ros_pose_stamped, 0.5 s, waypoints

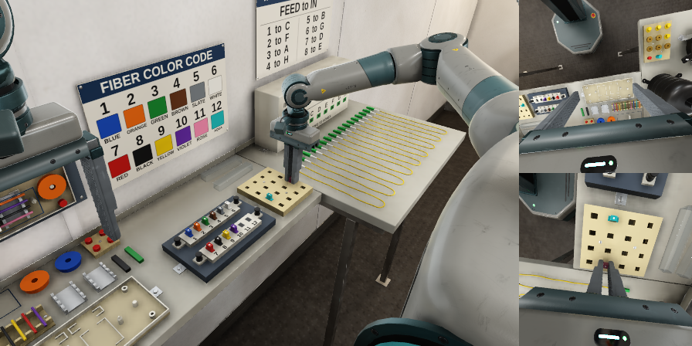R 580 -381 34, 0 0 -100, 100 3 0, 12. L 453 259 317, 0 0 -100, 0 100 0, 128. Base. Camera 98 319 627, 54 -63 -56, -76 -65 0
right_pose: {position: {x: 0.5798, y: -0.3812, z: 0.0340}, orientation: {x: -0.697, y: -0.717, z: 0.001, w: 0.002}}
right_gripper: {position: 0.0115}
left_pose: {position: {x: 0.4534, y: 0.2591, z: 0.3166}, orientation: {x: 0.001, y: -1.000, z: 0.000, w: 0.001}}
left_gripper: {position: 0.1280}
base: {forward: 0.0000, left: 0.0000, turn_left: 0.000}

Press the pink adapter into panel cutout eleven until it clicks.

right_pose: {position: {x: 0.5760, y: -0.3484, z: 0.0719}, orientation: {x: -0.697, y: -0.717, z: 0.000, w: 0.002}}
right_gripper: {position: 0.0005}
left_pose: {position: {x: 0.4533, y: 0.2587, z: 0.3167}, orientation: {x: 0.001, y: -1.000, z: 0.001, w: 0.000}}
base: {forward: 0.0000, left: -0.0001, turn_left: 0.000}
